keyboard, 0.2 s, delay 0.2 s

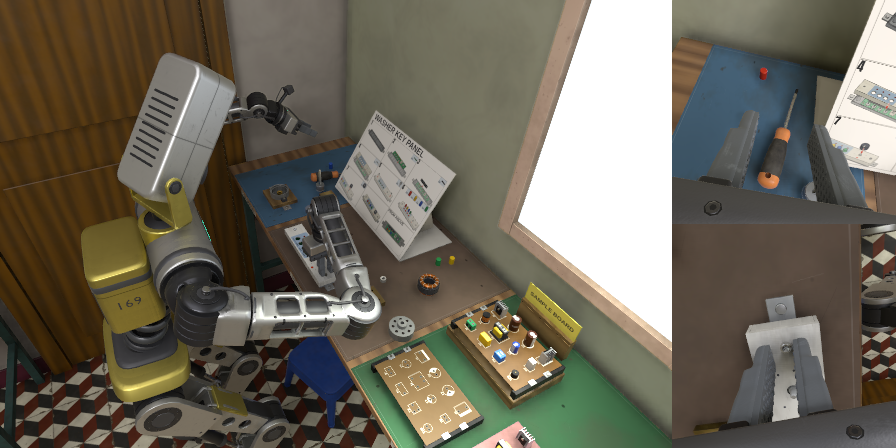R -23 885 868, 0 100 0, -86 0 -51, 16. L -83 732 1358, 72 59 37, 45 1 -89, 40. Base. Camera 932, 0 64 77, 100 0 0

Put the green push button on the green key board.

R> d35 r13 w7 i3 q11 l4
